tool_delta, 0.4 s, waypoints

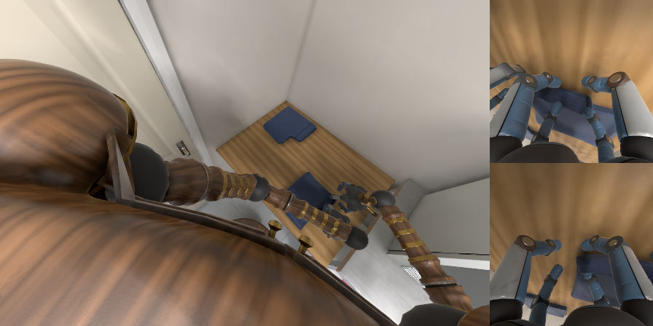R 550 934 246, -3 95 30, -100 -3 0, 61, tips 0 -40 179, 40 0 179, 0 40 179, -40 0 179. L 436 935 127, 9 92 38, 0 38 -93, 62, tips 0 41 179, 41 0 179, 0 -41 179, -47 0 178. Base. Camera 971, 0 90 45, 100 0 0

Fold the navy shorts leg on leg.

R511491495504506499508t500496500i505500500m500504500r495500500 L510511495496504498506t500504500i504500500m500496500r498501501 B500500500
